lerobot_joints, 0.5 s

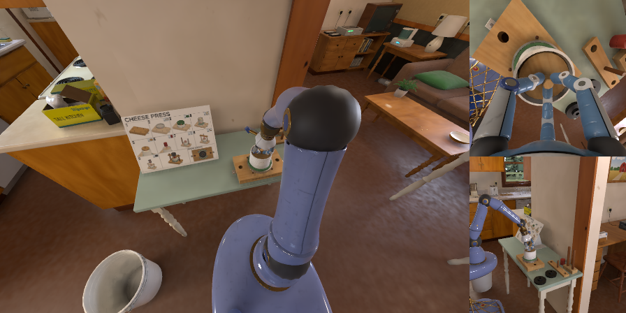R joints 1 14 -10 119 5 31 56, 502 -74 141, 28 -4 -96, 32 -94 14, 12, tips 0 -14 146, 11 6 146, -12 7 146. Torso joints 457. Base. Camera 16 139 716, 63 -10 -77, -16 -99 0
{"j1.pos": 0.6, "j2.pos": 13.8, "j3.pos": -10.1, "j4.pos": 119.3, "j5.pos": 5.3, "j6.pos": 30.6, "j7.pos": 56.0, "grip.pos": 8, "thumb_x.pos": 0.0, "thumb_y.pos": -14.1, "thumb_z.pos": 145.9, "index_x.pos": 11.4, "index_y.pos": 6.4, "index_z.pos": 145.8, "middle_x.pos": -12.3, "middle_y.pos": 6.7, "middle_z.pos": 145.6, "t1.pos": 456.7, "forward.pos": 0.0, "left.pos": 0.0, "turn_left.pos": 0.0}

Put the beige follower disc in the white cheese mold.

{"j1.pos": 0.7, "j2.pos": 13.9, "j3.pos": -10.0, "j4.pos": 119.5, "j5.pos": 5.4, "j6.pos": 30.2, "j7.pos": 55.9, "grip.pos": 12, "thumb_x.pos": 0.0, "thumb_y.pos": -17.3, "thumb_z.pos": 145.5, "index_x.pos": 14.0, "index_y.pos": 8.3, "index_z.pos": 145.6, "middle_x.pos": -13.9, "middle_y.pos": 8.1, "middle_z.pos": 145.6, "t1.pos": 456.7, "forward.pos": 0.0, "left.pos": 0.0, "turn_left.pos": 0.0}
